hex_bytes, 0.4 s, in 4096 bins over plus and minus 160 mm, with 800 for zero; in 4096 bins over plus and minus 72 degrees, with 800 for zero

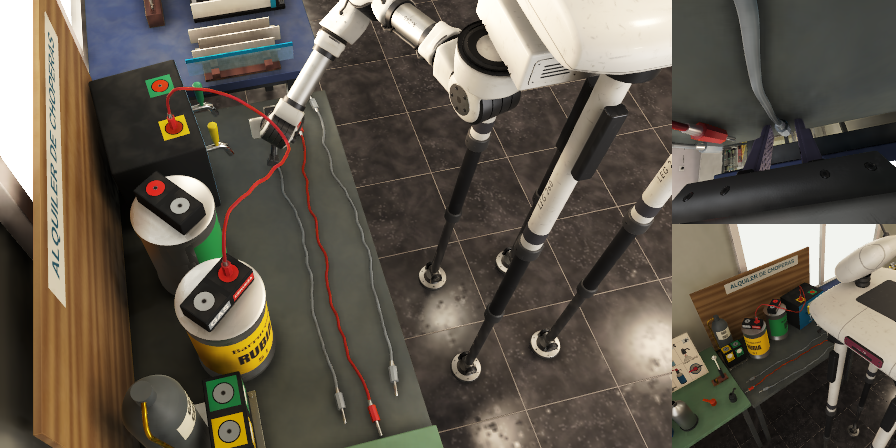R -168 1290 1109, -18 67 72, -97 0 -24, 30. Base. Camera 1305, 0 85 52, 100 0 0

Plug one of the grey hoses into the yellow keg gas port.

8008008007FE805804FF0800800800
